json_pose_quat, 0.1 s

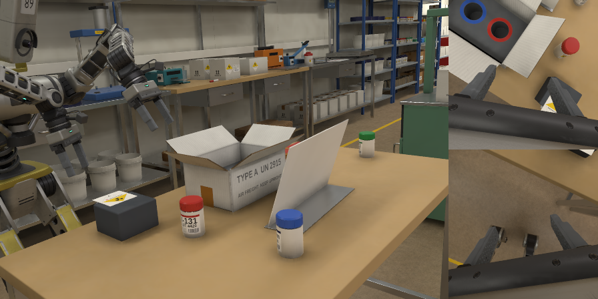R 356 -49 128, 24 11 -97, 43 -90 0, 85. L 597 60 249, 50 9 -86, 18 -98 0, 85. Base. Camera 1352 -860 455, -50 83 -24, 86 50 -7
{"right": {"position": [0.356, -0.049, 0.128], "rotation": [0.027, -0.967, -0.216, -0.128], "gripper": 0.085}, "left": {"position": [0.597, 0.060, 0.249], "rotation": [0.024, -0.962, -0.086, -0.260], "gripper": 0.085}, "base": [0.000, 0.000, 0.000]}

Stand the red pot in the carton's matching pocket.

{"right": {"position": [0.358, -0.049, 0.127], "rotation": [0.027, -0.968, -0.216, -0.127]}, "left": {"position": [0.598, 0.060, 0.248], "rotation": [0.024, -0.962, -0.087, -0.258]}, "base": [0.047, 0.001, 0.017]}
